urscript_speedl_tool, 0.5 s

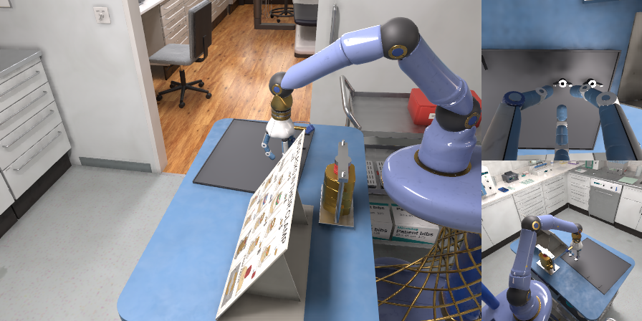R 101 704 1024, 0 100 1, -73 1 -68, 32, tips 0 -24 147, 21 12 147, -21 12 147. Base. Camera 779, -2 57 82, 100 4 0

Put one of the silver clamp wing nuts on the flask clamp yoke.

speedl(in_tool([0.000, 0.000, 0.020, 0.00, 0.00, 0.01]), a=5)
rq_move(197)
set_thumb([0.000, 0.000, 0.000])
set_index([0.000, 0.000, 0.000])
set_middle([0.000, 0.000, 0.000])
set_base([0.000, 0.000, 0.000])
